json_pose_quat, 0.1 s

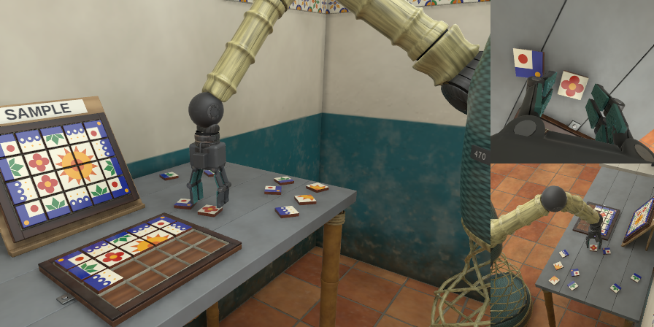R 738 -270 44, 0 0 -100, -88 47 0, 64. Base. Camera 722 671 410, -8 -96 -28, -100 9 -1
{"arm": {"position": [0.738, -0.270, 0.044], "rotation": [0.001, -0.514, 0.858, -0.001], "gripper": 0.064}, "base": [0.000, 0.000, 0.000]}

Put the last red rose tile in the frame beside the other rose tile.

{"arm": {"position": [0.738, -0.270, 0.042]}}
